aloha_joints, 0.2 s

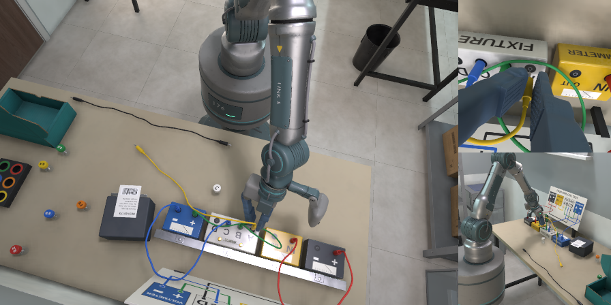R joints -34 28 113 -34 19 63, 543 291 87, 42 7 -91, -4 100 6, 10. Torso joints 114. Base. Camera 712 258 830, -39 -16 -91, -45 89 4
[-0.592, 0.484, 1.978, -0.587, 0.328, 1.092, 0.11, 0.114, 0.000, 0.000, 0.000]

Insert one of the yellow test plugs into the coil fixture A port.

[-0.591, 0.494, 1.979, -0.604, 0.319, 1.110, 0.07, 0.114, 0.000, 0.000, 0.000]
